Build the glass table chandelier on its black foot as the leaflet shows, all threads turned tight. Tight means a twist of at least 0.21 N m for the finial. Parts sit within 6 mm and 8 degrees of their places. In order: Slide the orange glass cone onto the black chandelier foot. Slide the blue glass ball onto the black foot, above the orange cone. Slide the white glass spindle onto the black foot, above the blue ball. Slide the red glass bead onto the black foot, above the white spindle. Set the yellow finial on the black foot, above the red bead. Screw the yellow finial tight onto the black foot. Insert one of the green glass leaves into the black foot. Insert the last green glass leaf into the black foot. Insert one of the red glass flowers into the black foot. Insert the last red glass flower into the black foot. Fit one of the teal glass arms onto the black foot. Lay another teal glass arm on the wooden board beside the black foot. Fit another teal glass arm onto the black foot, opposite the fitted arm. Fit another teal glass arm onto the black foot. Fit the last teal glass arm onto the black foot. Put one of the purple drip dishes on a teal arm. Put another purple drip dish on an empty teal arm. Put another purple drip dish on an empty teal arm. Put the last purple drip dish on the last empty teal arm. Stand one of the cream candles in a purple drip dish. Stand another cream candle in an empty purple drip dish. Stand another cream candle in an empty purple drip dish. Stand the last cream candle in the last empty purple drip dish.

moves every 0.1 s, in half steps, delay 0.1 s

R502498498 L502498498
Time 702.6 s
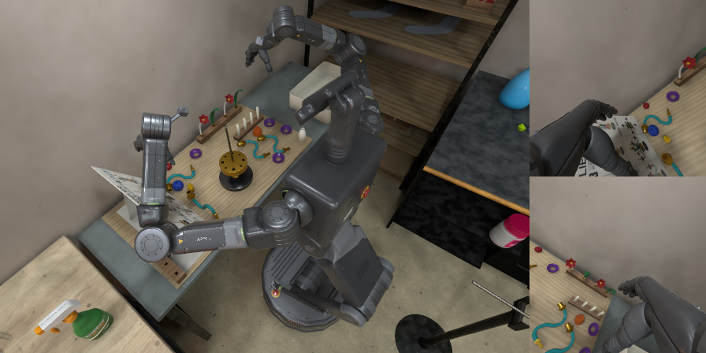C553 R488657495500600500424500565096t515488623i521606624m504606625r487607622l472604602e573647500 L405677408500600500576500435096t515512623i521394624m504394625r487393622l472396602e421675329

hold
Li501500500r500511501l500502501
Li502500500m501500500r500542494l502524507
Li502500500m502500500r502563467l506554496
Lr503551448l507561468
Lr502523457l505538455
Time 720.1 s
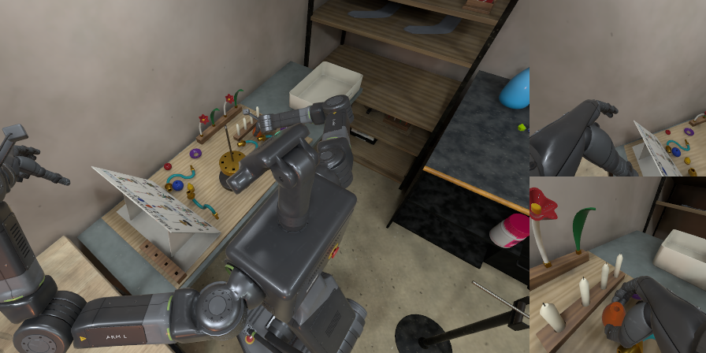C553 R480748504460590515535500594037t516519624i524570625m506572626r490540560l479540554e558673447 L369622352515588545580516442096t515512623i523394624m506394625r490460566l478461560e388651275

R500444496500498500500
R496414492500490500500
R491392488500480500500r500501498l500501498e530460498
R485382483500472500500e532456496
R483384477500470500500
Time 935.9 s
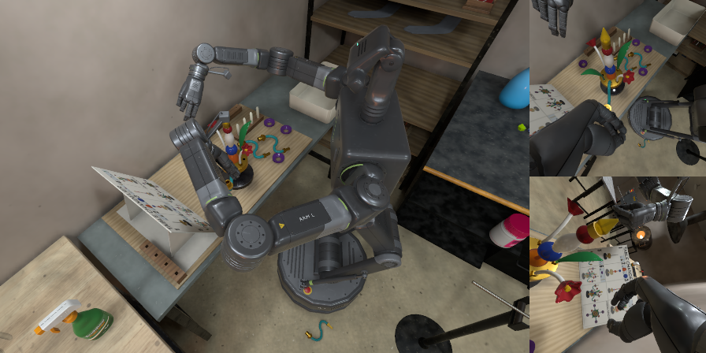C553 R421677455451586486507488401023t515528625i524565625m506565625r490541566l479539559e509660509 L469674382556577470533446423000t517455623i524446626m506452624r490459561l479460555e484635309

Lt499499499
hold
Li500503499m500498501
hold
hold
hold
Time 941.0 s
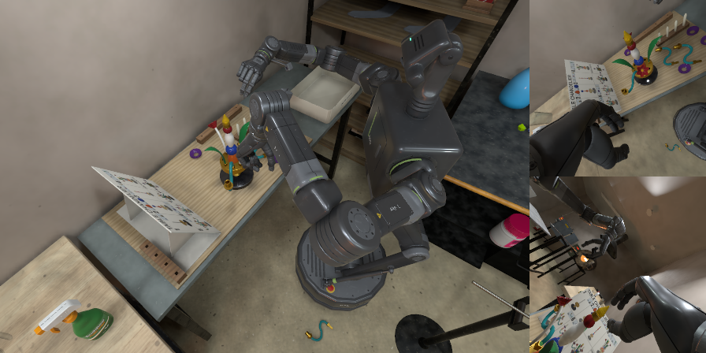C553 R476660462449561440498429430023t515528625i524565625m506565625r490541566l479539559e563674531 L493656375529593477583463458029t515475624i524431625m507432625r490460566l478461559e528620305

B483518513
B470527521
B461533526
B457536528
B459534526
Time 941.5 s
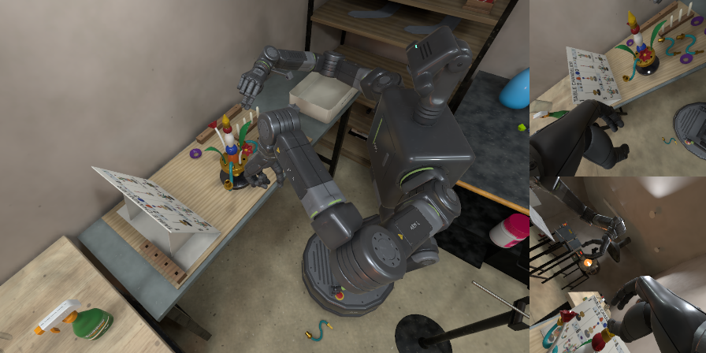C553 R486660436454562436503429429023t515528625i524565625m506565625r490541566l479539559e570673515 L509657350532593480586463464029t515475624i524431625m507431625r490460566l478461559e551620283

B466528522
B478519515
B491508507
hold
hold
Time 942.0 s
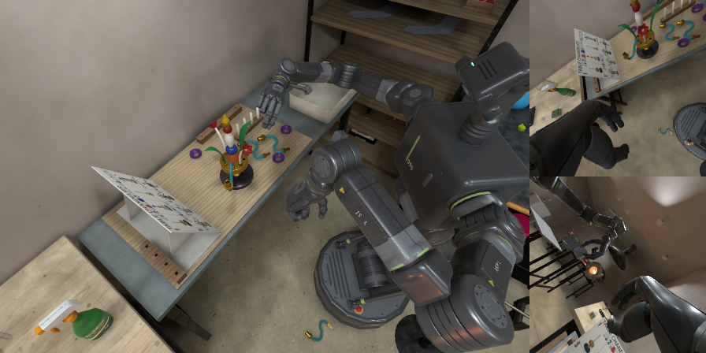C553 R493661422457562434506429430023t515528625i524565625m506565625r490541566l479539559e573674503 L520658337533592481587462468029t515475624i524431625m507431625r490460566l478461559e565620274

hold
hold
hold
hold
hold
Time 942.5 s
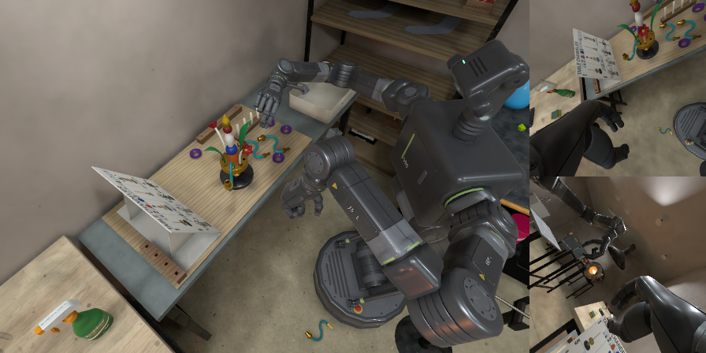C553 R493661422457562434506429430023t515528625i524565625m506565625r490541566l479539559e574673504 L520657338533592481587463468029t515475624i524431625m507431625r490460566l478461559e566620273

hold
hold
hold
R518528471498492494500 L490542501508506492500
R533558442495486488500 L476588505515510485500
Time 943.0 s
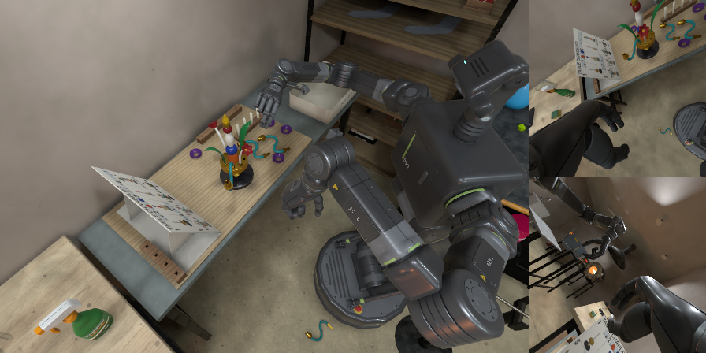C553 R494663421459562433506429430023t515528625i524565625m506565625r490541566l479539559e573674503 L519660339534592482586462466029t515475624i524431625m507431625r490460566l478461559e565622273

R542576426491482482500 L470614502519512479500
R544574430491482482500 L472614503519510481500e476568493
R549572434489484481500e503560476 L482612505519508485500e482564493
R557570439487484479500e510574470 L490612505519508487500e486564493
R563572443485486477500e518574471 L496614506519506487500e488568493
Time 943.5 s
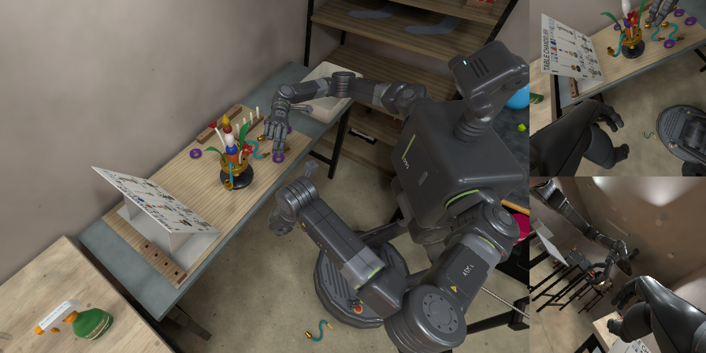C553 R506682403481560423503422438023t515528625i524565625m506565625r490541566l479539559e574689497 L513690341548587493575455452029t515475624i524431625m507431625r490460566l478461559e558640272

R565572445483488477500e524574471 L498614504519504487500e490572495
R565572449481490475500e534574470 L500612502519504489500e496570494
R564574453481492471500e546580466 L504614500518502491500e500570494
R566576463480498469500e562578465 L510612501518500493500e504568494
R568584471480502465500e578580464 L516614499516500495500e508570494
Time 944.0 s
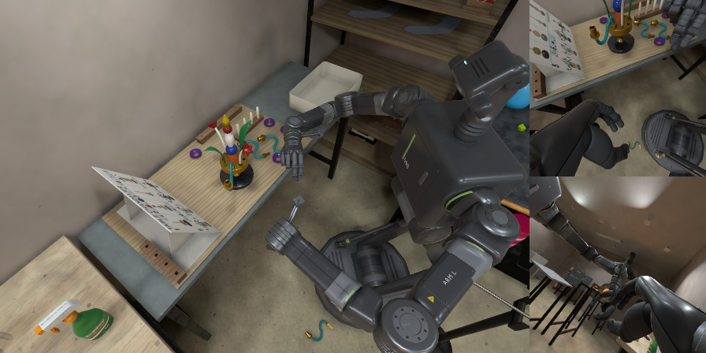C553 R523702391501549413487413452023t515528625i524565625m506565625r490541566l479539559e584709490 L513720342557582505569456443029t515475624i524431625m507431625r490460566l478461559e557658270

R563592483482508461500e590570467 L520612499516500497500e510568495
R554596493486512461500e594560465 L522612497516498497500e514568497
R546602506490514461500e596544469 L524612497514496497500e518566497
R539604514494516462500e587530476 L526612495514494499500e520564497
R535604522498516462500e583524476 L530610494512494501500
